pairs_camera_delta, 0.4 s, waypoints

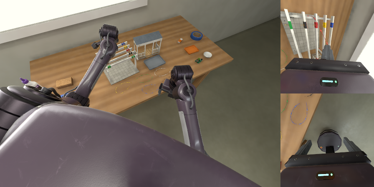R 165 22 640, 0 48 88, 90 39 -21, 110. L -192 -300 731, -24 -10 97, -41 -89 -19, 0. Camera 1538, 0 -48 -88

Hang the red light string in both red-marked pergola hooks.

R: position x=+0 y=+0 z=+0 rotation rx=+0.1 ry=+0.0 rz=+0.0 | L: position x=+88 y=-9 z=+27 rotation rx=-5.6 ry=-0.4 rz=-2.0
